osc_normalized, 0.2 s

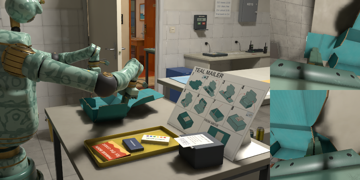R 540 -136 60, -20 18 -96, 17 -96 -21, 2. L 516 207 97, 2 0 -100, -7 -100 0, 0. Base. Camera 13 -1315 478, 44 87 -25, 89 -45 0

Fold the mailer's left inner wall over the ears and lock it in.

[0.000, 0.000, 0.000, 0.000, 0.000, 0.000, 1.00, 0.034, 0.237, -0.192, 0.007, 0.028, 0.000, 1.00, 0.000, 0.000, 0.000]
